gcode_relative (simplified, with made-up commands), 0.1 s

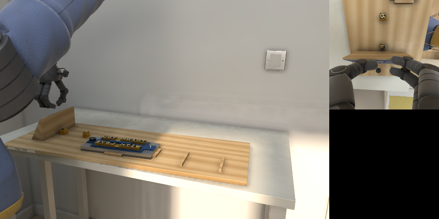R 638 226 140, 1 -4 -100, -100 -10 -1, 29, tips 0 -26 159, 15 25 160, -15 25 161. Base. Camera -232 -723 447, 87 42 -26, 44 -90 1

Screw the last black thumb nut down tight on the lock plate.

G91 G1 X4.0 Y23.3 Z-8.7 A0.4 B0.1 C2.5 S29.1
